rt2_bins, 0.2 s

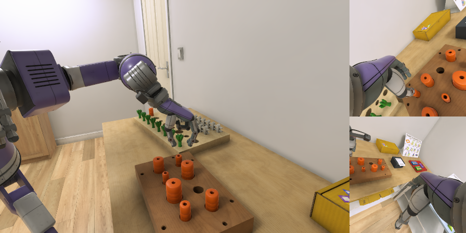R 356 15 282, 0 0 -100, 100 0 0, 96, tips 15 -12 123, 21 106 124, 4 106 125, -13 107 122. L 507 371 135, -2 -1 -100, -76 -65 2, 32, tips 15 -24 124, 24 -71 125, 6 -72 125, -10 -41 65. Base. Camera 781 -59 391, -53 78 -32, 84 55 -5

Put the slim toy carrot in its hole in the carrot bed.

0 128 128 128 128 128 128 0 128 128 128 128 128 128 128 128 128 128 128 128 93 158 126 128 128 129 174 128 127 128 128 129 128 128 128 128 128 128 129 128 128 128
